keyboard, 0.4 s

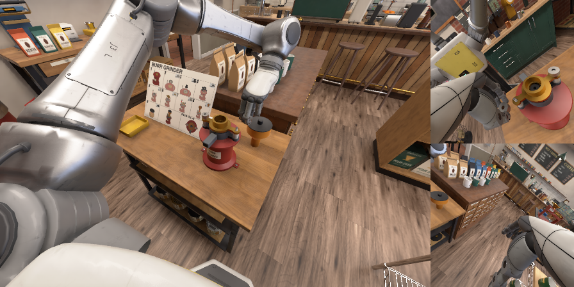R 499 102 76, 0 100 0, 42 0 91, 104, tips 9 -10 133, 25 112 135, 7 113 135, -11 113 131. L 108 304 420, 1 100 0, 54 -1 84, 17, tips 16 -34 134, 26 -66 135, 7 -67 135, -11 -46 61. Base. Head 25 45. Camera 546, 0 71 70, 100 0 0

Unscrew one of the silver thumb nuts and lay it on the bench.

R> s1 L> d51 f45 w8 e46 x15
